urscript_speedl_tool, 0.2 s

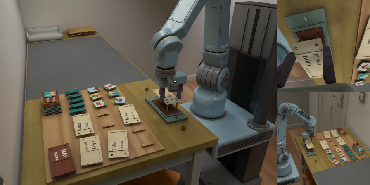R 85 396 733, -1 100 -1, -92 -1 -39, 57. Camera 1247, 0 45 89, 100 1 0

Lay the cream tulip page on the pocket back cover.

speedl(in_tool([0.002, 0.000, 0.003, 0.00, 0.00, 0.00]), a=5)
rq_move(69)
